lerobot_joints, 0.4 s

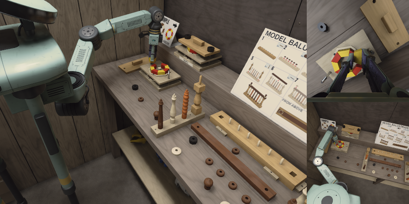R joints -61 111 89 69 72 103 -156, 756 263 122, -7 3 -100, 54 84 -1, 20. Torso joints 618. Base. Camera 113 -821 763, 41 68 -61, 86 -51 0
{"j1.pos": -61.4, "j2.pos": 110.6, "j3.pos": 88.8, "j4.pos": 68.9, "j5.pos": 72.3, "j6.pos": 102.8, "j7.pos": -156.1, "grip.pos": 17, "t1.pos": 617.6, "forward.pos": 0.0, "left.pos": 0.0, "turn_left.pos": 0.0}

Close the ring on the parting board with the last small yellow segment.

{"j1.pos": -54.6, "j2.pos": 110.3, "j3.pos": 91.5, "j4.pos": 61.2, "j5.pos": 72.6, "j6.pos": 103.0, "j7.pos": -164.6, "grip.pos": 0, "t1.pos": 617.6, "forward.pos": -0.2, "left.pos": -0.2, "turn_left.pos": 0.0}
